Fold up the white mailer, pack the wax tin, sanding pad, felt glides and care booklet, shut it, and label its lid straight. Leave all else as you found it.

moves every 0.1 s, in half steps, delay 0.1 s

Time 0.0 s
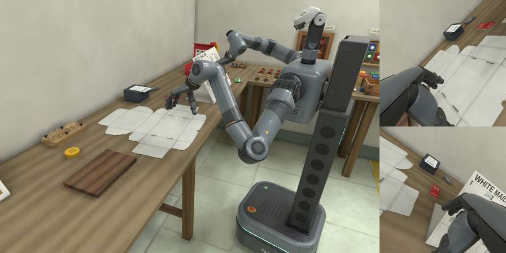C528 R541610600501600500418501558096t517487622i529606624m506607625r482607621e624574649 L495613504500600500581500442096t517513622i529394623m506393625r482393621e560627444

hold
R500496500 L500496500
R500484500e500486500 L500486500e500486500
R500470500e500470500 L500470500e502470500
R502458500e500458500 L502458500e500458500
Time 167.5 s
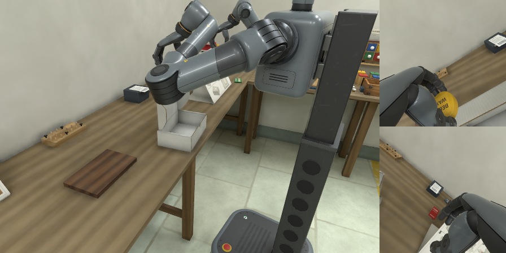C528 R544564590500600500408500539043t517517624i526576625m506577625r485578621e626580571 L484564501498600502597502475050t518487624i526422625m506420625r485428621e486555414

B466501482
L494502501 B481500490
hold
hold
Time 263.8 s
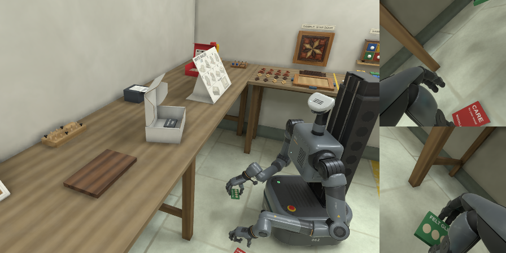C528 R580793568497600498400497506051t517509624i526577625m506577624r485576621e674763623 L578811491499600502585502448080t517500624i528405625m506404625r487460567e684753464

L501582503t500504499i500499499m500500499r500500501e479512517
L502580501500502500500m500500499
L501550503m500499500
L500516500
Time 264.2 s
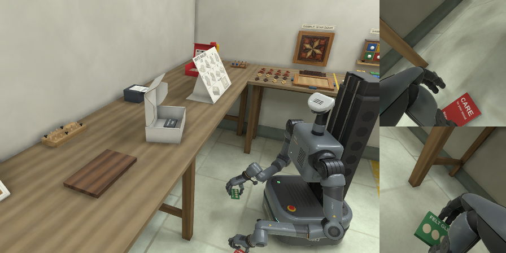C528 R580793568497600498400497506051t517509624i526577625m506577624r485576621e674763623 L578829492499600503579502439072t517496624i528408625m506408624r487460567e679754466

hold
hold
hold
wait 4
L498516499
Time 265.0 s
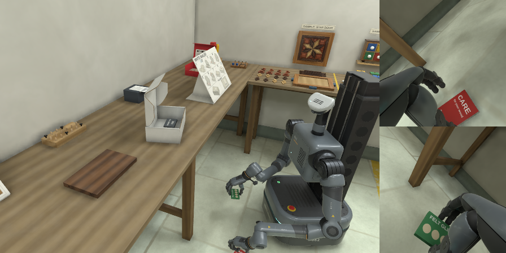C528 R580793568497600498400497506051t517509624i526577625m506577624r485576621e674763623 L578833492499600503579502439076t517499623i528407624m506407624r487460567e679755467

L496532498
L498538499
L498536499
L498522499
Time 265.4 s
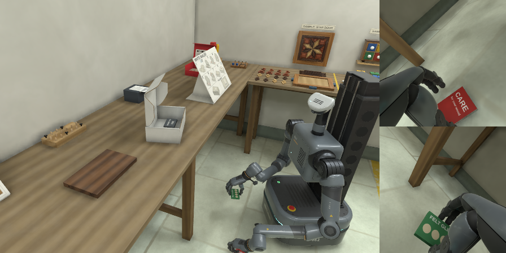C528 R580793568497600498400497506051t517509624i526577625m506577624r485576621e674763623 L578838492499600503579502439076t517499623i528407624m506407624r487460567e676755468

hold
hold
hold
L501506498
L501510498
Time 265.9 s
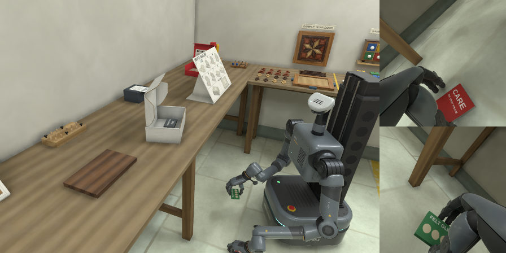C528 R580793568497600498400497506051t517509624i526577625m506577624r485576621e674763623 L577841492499600503579502439076t517499623i528407624m506407624r487460567e675756469

L500510500
L499510502
L499512502
L500500500
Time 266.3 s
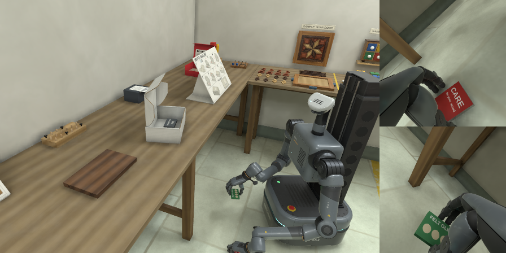C528 R580793568497600498400497506051t517509624i526577625m506577624r485576621e674763623 L577843492499600503579502439077t517500623i528407624m506407624r487460567e674756469

hold
hold
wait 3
Lt499500501
L500502500
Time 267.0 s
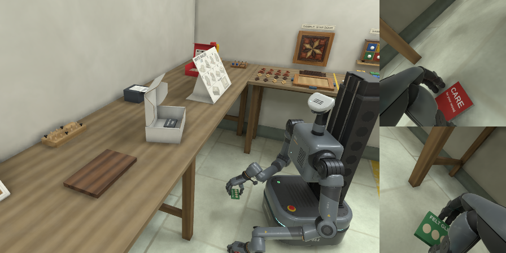C528 R580793568497600498400497506051t517509624i526577625m506577624r485576621e674763623 L577843492499600503579502439077t517500623i528407624m506407624r487460567e674756469

L499504502498500499500
L499508502
L499510502499500497500t499499500
Lt500496500i500503500m500502500r500500499
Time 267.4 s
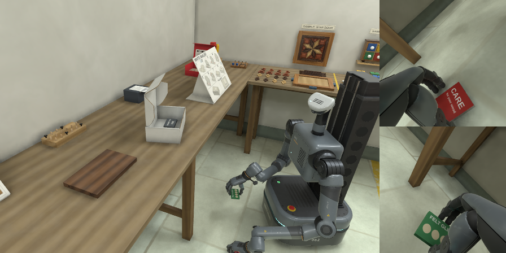C528 R580793568497600498400497506051t517509624i526577625m506577624r485576621e674763623 L577843492500600502579501439078t517501624i528407624m506407624r487460567e674756470

Lt500488501i500506501m500505501r500500497
Lt501482501i499509501m500507500
Lt500486501i500505501m500505501r500500497
Lt500490500i500503500m500505500r500500497
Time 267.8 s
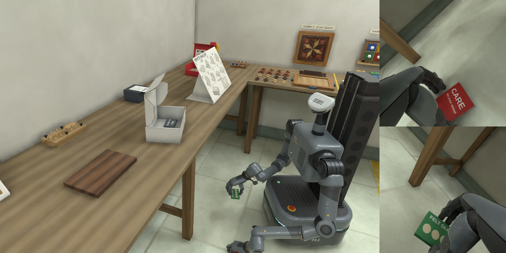C528 R580793568497600498400497506051t517509624i526577625m506577624r485576621e674763623 L577843492500600502579501439072t517499624i527412625m506409624r487460565e673756470

Lt500490500i500504500m500504500r500500497
Lt500490500i500504500r500500497
Lt500489500i500505500m500505500r500500497
hold
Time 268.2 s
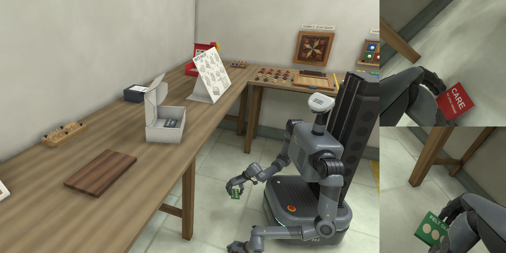C528 R580793568497600498400497506051t517509624i526577625m506577624r485576621e674763623 L577843492501600502579500439065t517495624i527414625m506414624r487460561e673756470

Lt501489500i500506500m500504500r500499497
Lt501489500m500504500
Lt501489500i500506500m500504500
Lt501488499i500506499r500499499
